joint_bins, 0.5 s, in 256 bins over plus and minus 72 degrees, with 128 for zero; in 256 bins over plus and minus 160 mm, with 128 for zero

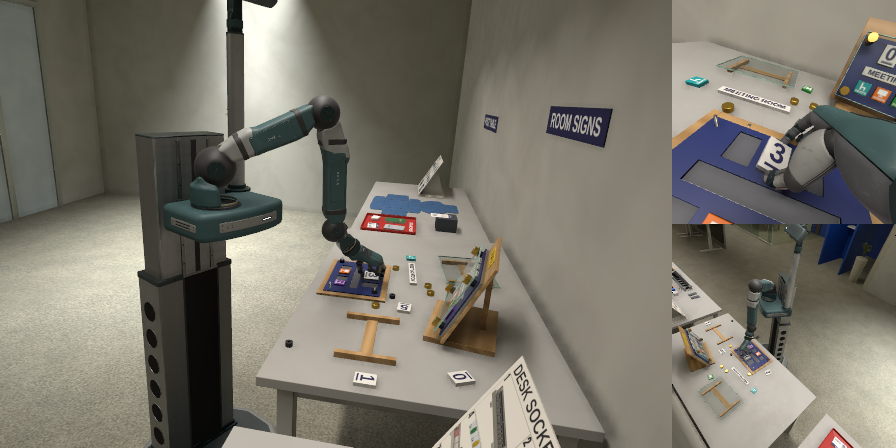R joints -55 56 122 -43 41, 322 434 27, -19 42 -89, 92 40 0, 29, tips 15 17 124, 16 77 125, 6 45 63. Torso joints 766. Base. Camera 1064 -755 606, -58 76 -28, 79 62 5

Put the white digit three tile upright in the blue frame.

129 127 127 132 127 37 128 128 128 128 128 128 128 128 128 128 128 128 128
